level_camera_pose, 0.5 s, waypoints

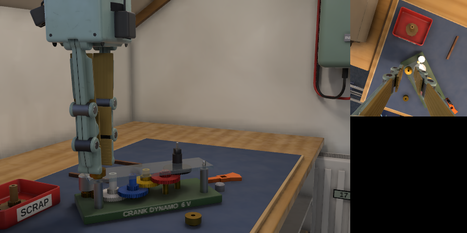R -118 147 567, 0 100 1, 23 -1 97, 35. Camera 259, 0 16 99, 100 0 0
R470537392500600501523499597035

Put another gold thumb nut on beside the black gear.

R483533390500600500461500592035
